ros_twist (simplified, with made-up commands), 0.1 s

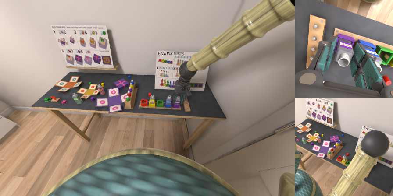R 619 -93 73, 2 0 -100, -14 99 0, 40. Camera 129 16 573, 67 14 -73, 21 -98 0

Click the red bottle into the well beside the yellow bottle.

twist: {linear: {x: 0.001, y: -0.001, z: 0.025}, angular: {x: 0.00, y: 0.00, z: 0.00}}
gripper: {position: 0.040}
